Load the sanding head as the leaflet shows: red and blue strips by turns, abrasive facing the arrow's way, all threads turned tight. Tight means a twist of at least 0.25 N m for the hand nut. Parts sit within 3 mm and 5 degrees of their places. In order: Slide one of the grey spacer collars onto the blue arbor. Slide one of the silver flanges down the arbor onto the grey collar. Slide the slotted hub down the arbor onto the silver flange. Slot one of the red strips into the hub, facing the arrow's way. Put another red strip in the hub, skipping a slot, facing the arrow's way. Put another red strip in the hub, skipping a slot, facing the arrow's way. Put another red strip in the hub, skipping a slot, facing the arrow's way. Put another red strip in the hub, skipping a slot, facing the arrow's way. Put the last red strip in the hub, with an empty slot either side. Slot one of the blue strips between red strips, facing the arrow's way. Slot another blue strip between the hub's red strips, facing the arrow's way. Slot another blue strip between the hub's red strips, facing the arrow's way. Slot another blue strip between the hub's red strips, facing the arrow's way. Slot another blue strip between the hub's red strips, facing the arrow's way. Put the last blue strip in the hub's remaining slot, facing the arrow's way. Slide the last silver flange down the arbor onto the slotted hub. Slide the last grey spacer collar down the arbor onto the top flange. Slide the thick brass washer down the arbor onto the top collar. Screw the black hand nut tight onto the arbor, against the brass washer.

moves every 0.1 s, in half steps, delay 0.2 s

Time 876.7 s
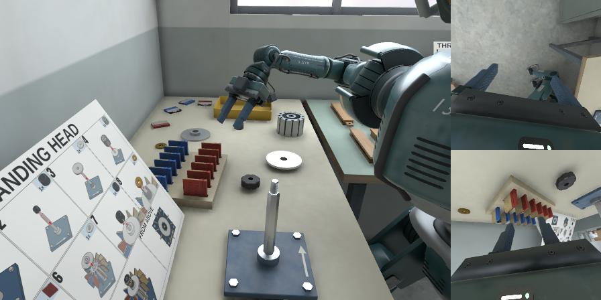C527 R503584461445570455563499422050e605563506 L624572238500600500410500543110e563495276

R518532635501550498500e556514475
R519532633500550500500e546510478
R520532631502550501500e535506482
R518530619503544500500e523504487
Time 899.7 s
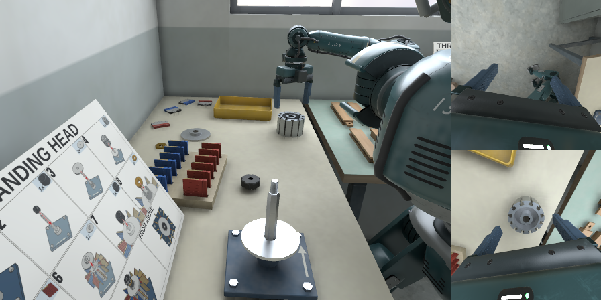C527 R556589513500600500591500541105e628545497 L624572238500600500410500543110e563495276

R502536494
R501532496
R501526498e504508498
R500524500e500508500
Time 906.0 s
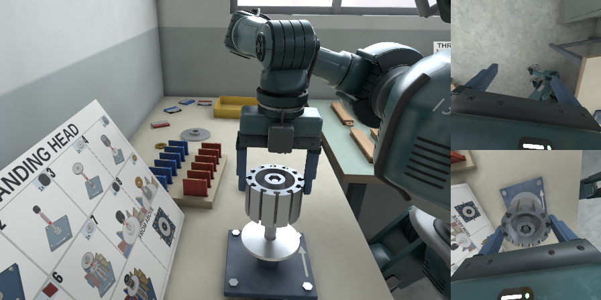C527 R521575362500600500600500491090e512526436 L624572238500600499410500543110e563495276

R500542500
R500528500
R500516500
hold
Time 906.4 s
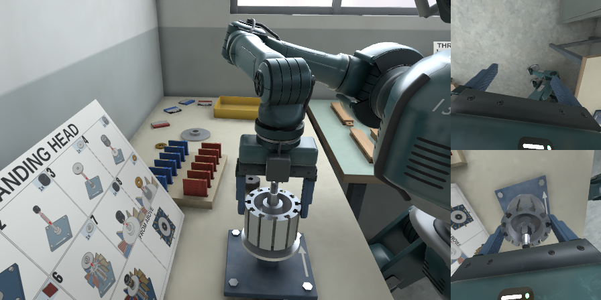C527 R521585362500600500600500491090e511530436 L624572238500600500410500543110e563495276

hold
hold
R500496500
hold
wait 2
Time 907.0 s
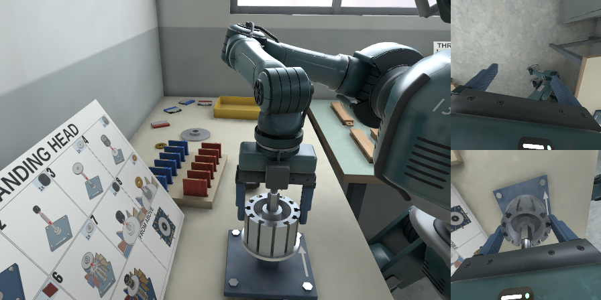C527 R521586362500600500600500491090e511530436 L624572238500600500410500543110e563495276

R500500500500500500511
hold
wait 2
R500494500
R500480500
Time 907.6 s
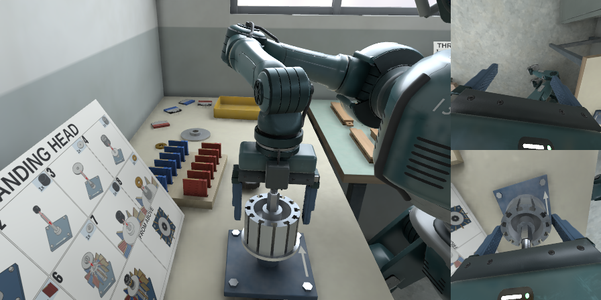C527 R521586362500600500600500491101e511530436 L624572238500600499410500543110e563495276

R501460498
R501430498
R498414509502496501460
R489418530502484501460
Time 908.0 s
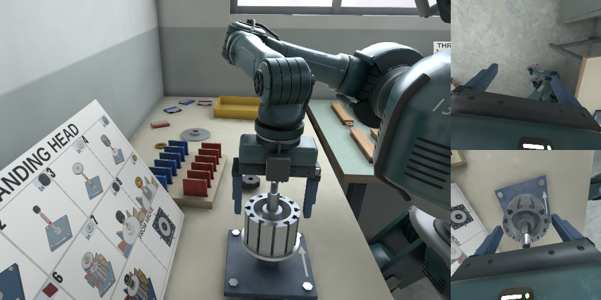C527 R521582362500600500600500491101e511528436 L624572238500600499410500543110e563495276

R479446555500470500460
R469494587500454497460
R461532610501444498460
R458544617500440500460
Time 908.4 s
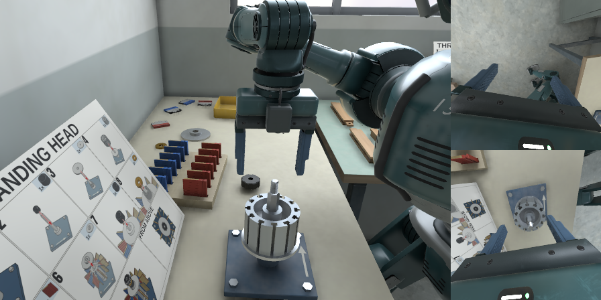C527 R519565368499600500600501503078e514522442 L624572238500600500410500543110e563495276

R458544617500438500460e534548611
R459544616501438498468
R459544616501438498500
R458544617500438500500
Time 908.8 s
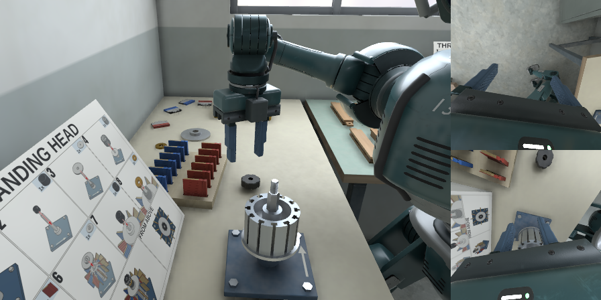C527 R510573393500600500589501546042e518533466 L624572238500600500410500543110e563495276

R458542617500438500500
R459542616502438501500
R460542611502440501500
R463538598500446500500e552512541
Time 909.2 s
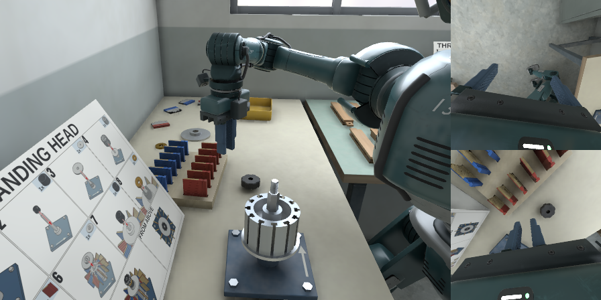C527 R500583419500600499558500581019e531543486 L624572238500600500410500543110e563495276

R470530579500458500500
R479520555502470501500
R487512533502482501500
R494504513501492498500
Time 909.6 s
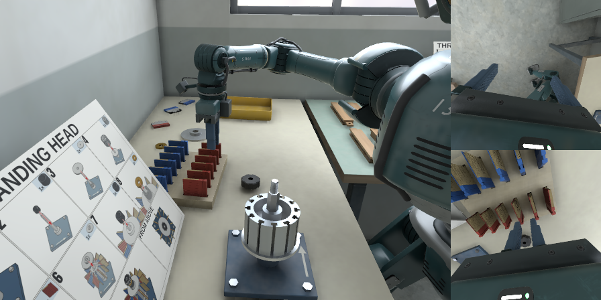C527 R493591441500600499523501597019e542547496 L624572238500600500410500543110e563495276

hold
hold
hold
R500500500
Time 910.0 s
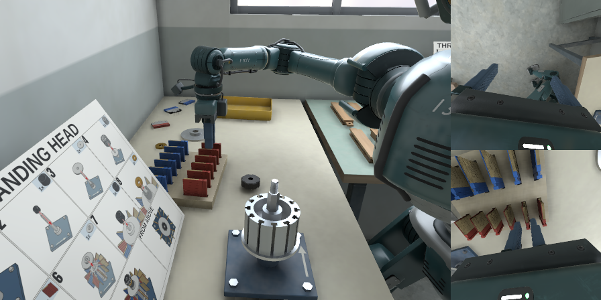C527 R491593445500600500514500599019e544547497 L624572238500600500410500543110e563495276

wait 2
R499516502
R499532504499502502500
R499536504
R500530500500500500481
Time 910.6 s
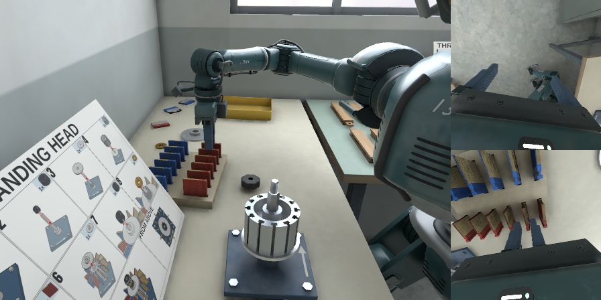C527 R491595445500600500515500599019e544548497 L624572238500600500410500543110e563495276

R500516500
hold
R500500500
hold
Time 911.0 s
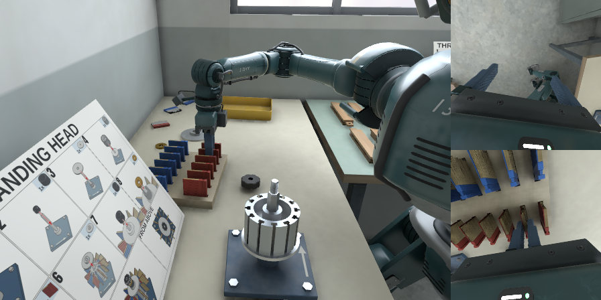C527 R491600446500600500515500599007e544549498 L624572238500600500410500543110e563495276

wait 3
R500496500
R500482500
R500464500
R500446500
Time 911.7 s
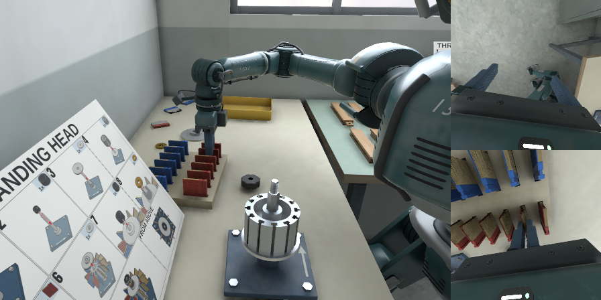C527 R491600446500600500515500599006e544549498 L624572238500600499410500543110e563495276

R501430496500504500500
R510412477500520500500
R525404456501540498500e475460480
R541420430501562498500e475444477
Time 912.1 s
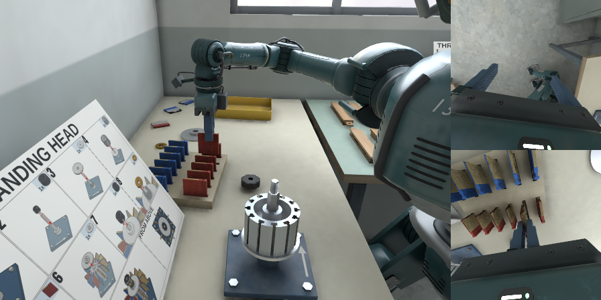C527 R491586445500600500518500598006e544547497 L624572238500600499410500543110e563495276

R550440412500580500500e478424470
R555458406500590500500e483412463
R556468404500592500500e479420455
R556480401500594500500e473434448
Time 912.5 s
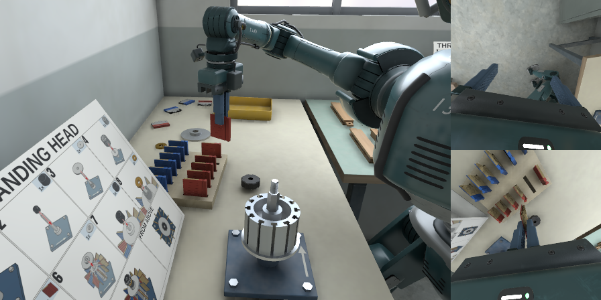C527 R500570428499600500564500577006e538534492 L624573238500600499410500543110e563495276

R557492400499596502500
R558500398499598502500
R558502395497600500500e471442421
R559504391497602500500e478436409
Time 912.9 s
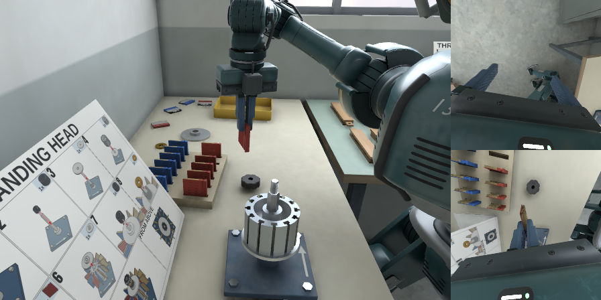C527 R515566404499600501600501507006e531516476 L624572238500600499410500543110e563495276

R562504391499606502500e485434396
R559504394497602500500e495438394
R550504405497590500500e506446403
R541506423497572500500e512458418
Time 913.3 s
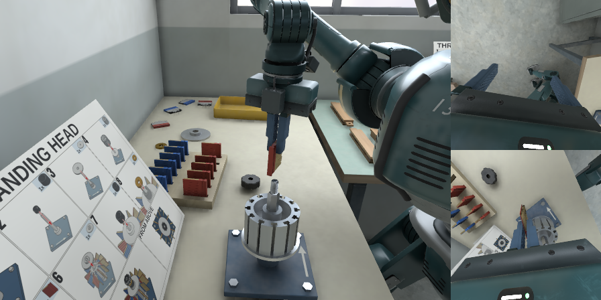C527 R526567384499600501582501442006e528505460 L624572238500600499410500543110e563495276

R527512450497546500500
R513514474497524500500
R505510491498510499500
hold
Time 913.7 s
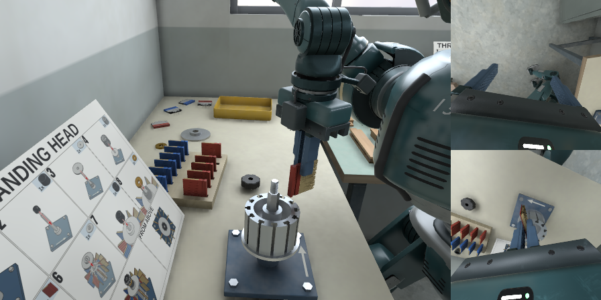C527 R534569369499600500546501411006e530495441 L624572238500600499410500543110e563495276

hold
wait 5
R500504497
R501510496
R501512498
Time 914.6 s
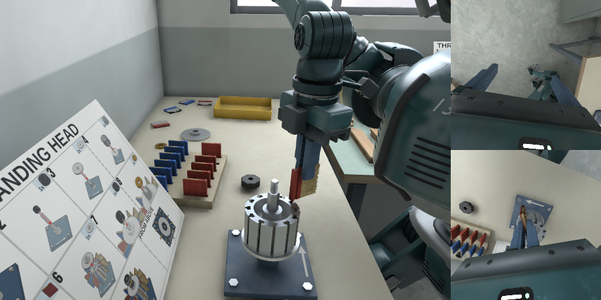C527 R535570369500600500545500411006e530496441 L624572238500600499410500543110e563495276

R500510500
hold
hold
hold
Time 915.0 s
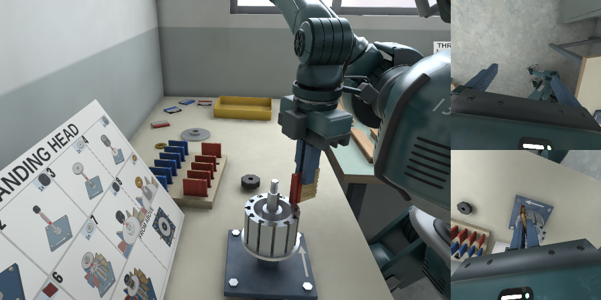C527 R535572369500600500545500411006e529496440 L624572238500600499410500543110e563495276

R500518500
R500536500
R500548500
R500552500
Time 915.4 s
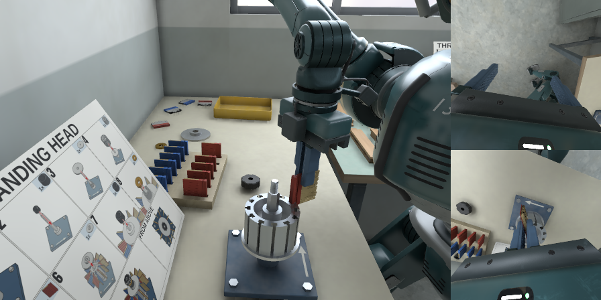C527 R535573369500600500545500411006e529497440 L624572238500600499410500543110e563495276

R500542500
R500528500500500500513
R500514500
hold
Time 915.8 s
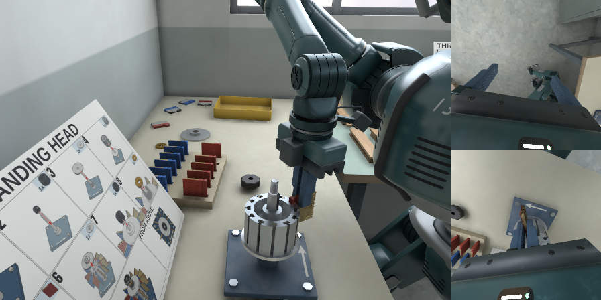C527 R535584369500600500545500411006e526500437 L624572238500600499410500543110e563495276

hold
R502498501
R500484500
R498466503500496500500
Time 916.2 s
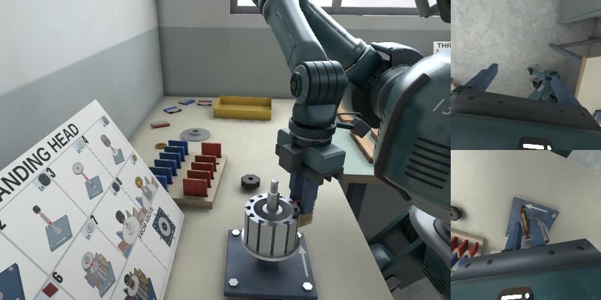C527 R535586369500600500545500411019e525500436 L624572238500600499410500543110e563495276

R491454518500482500500
R480452541500464500500
R464470574501436498500
R451492599501412498500e500550615
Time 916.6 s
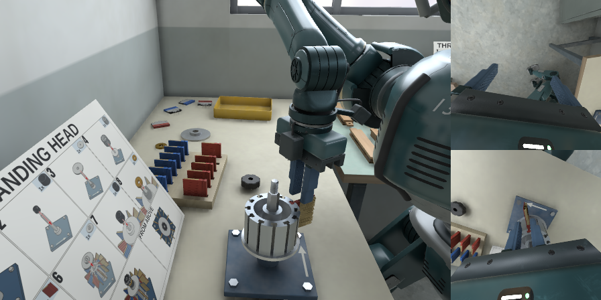C527 R534579370499600500551500414019e526499440 L624572238500600500410500543110e563495276

R447502611498402499500e511560624
R445504614500398500500e522566620
R446504613501400498500e532566605
R447504608501404498500e536570593
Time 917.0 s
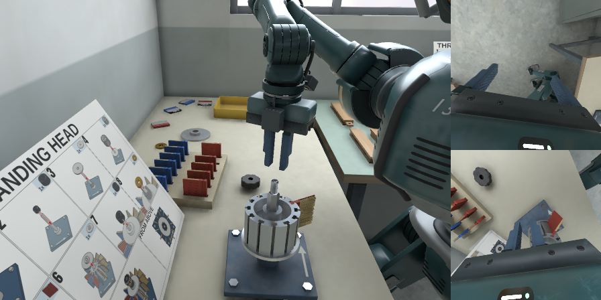C527 R523575393500600499594500466019e529513471 L624572238500600500410500543110e563495276

R446502606502404501500
R448502604502406501500
R449504603500408500500
R448504604500408500500
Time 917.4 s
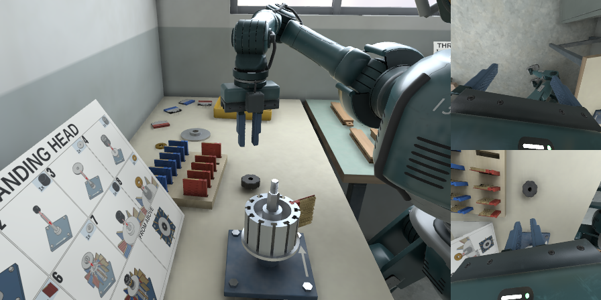C527 R512576414500600499595500530019e535524486 L624572238500600500410500543110e563495276

R449514603502412501500
R450534598502420501500e538530530
R456550588502434501500
R464562571502454501500
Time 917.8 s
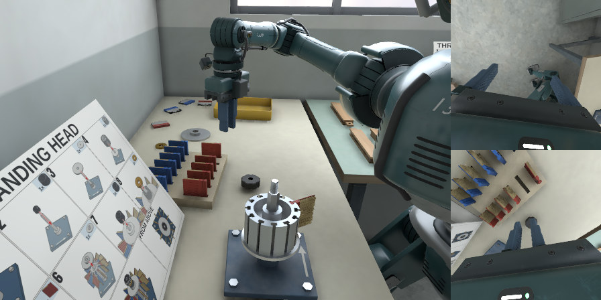C527 R501578437500600499555501584019e545534497 L624572238500600500410500543110e563495276

R473558550502470501500
R482542532502482501500
R492524517502490501500
R498510506
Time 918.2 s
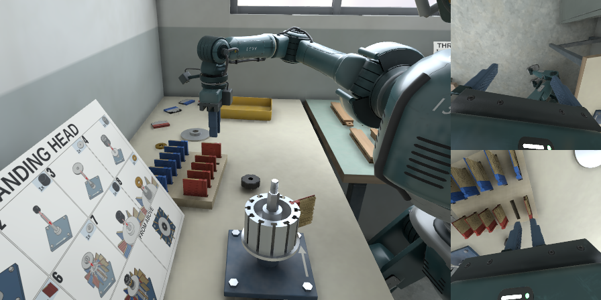C527 R493589453500600499520501598019e551540501 L624572238500600500410500543110e563495276

R499502502500500500500
hold
hold
hold
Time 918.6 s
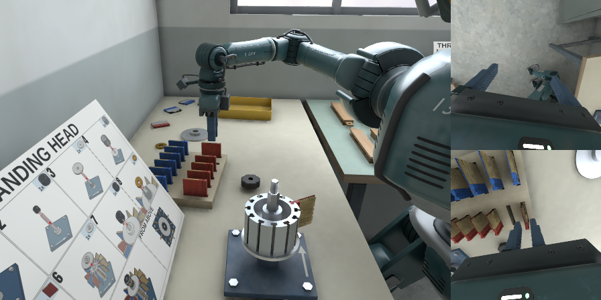C527 R492593455500600500515500599019e551541501 L624572238500600500410500543110e563495276

R498516499
R498534499500502500500
R498536499
R500528500500500500481
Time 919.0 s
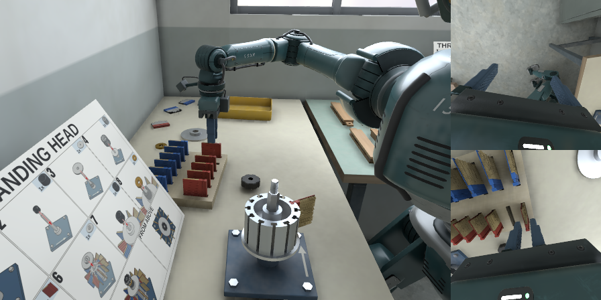C527 R492596455500600500516500599019e551542501 L624572238500600500410500543110e563495276

R500516500
hold
hold
hold
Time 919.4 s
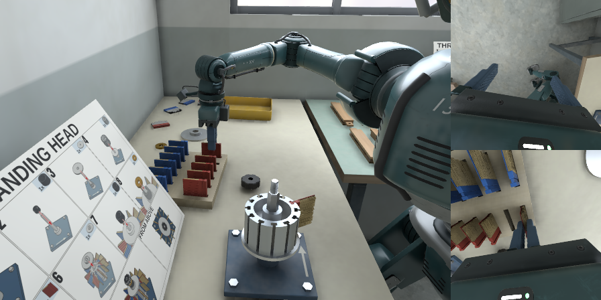C527 R492600455500600500516500599006e551543501 L624572238500600499410500543110e563495276

hold
R500498500
R500486500
R500468500
R500450500
R500436497500502500500
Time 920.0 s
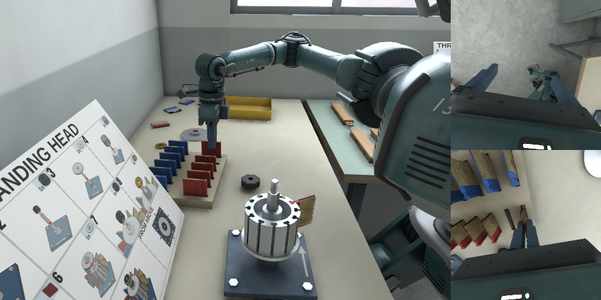C527 R492598455500600500516500599006e551542501 L624572238500600499410500543110e563495276

R504418485500508500500
R512406466501516498500
R524416435501532498500
R536436406500546500500e464456468
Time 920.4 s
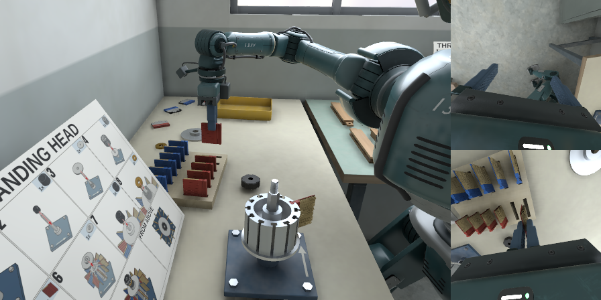C527 R493582453499600500520500598006e550539500 L624572238500600499410500543110e563495276

R542454390500554500500
R544464384500558500500
R545478382500562500500
R545488382498566499500e453450437
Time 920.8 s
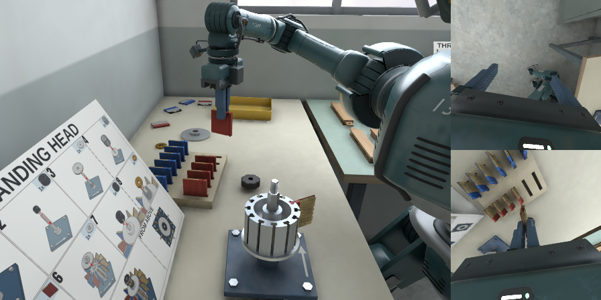C527 R502568429499600501558500582006e540528491 L624572238500600499410500543110e563495276

R545498380497568500500e455446428
R545504380499568502500e455450418
R546504378499566502500e460448406
R545504382497564500500
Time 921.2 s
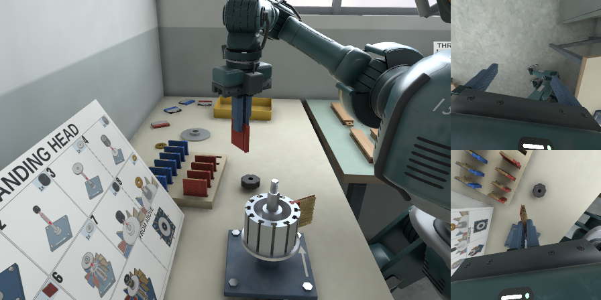C527 R511566406500600501587500549006e532520480 L624572238500600499410500543110e563495276

R538504398497558500500
R531506417497548500500
R520512447497530500500
R510516472497516500500
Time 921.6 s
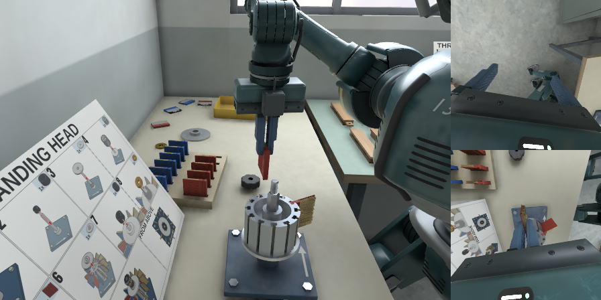C527 R521567381500600501600500502006e524508455 L624572238500600499410500543110e563495276

R502512488
hold
hold
hold
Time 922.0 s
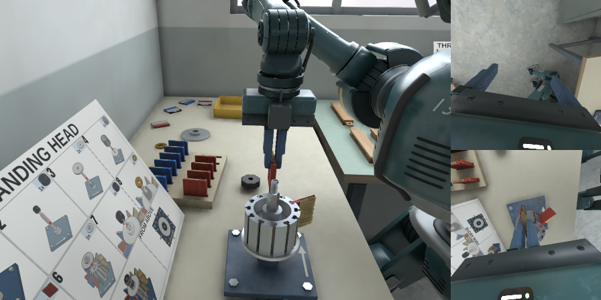C527 R522570377500600500600500495006e523507451 L624572238500600499410500543110e563495276

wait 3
R502502501
R502506501500502500500
R499510502
R499512502
R500508500
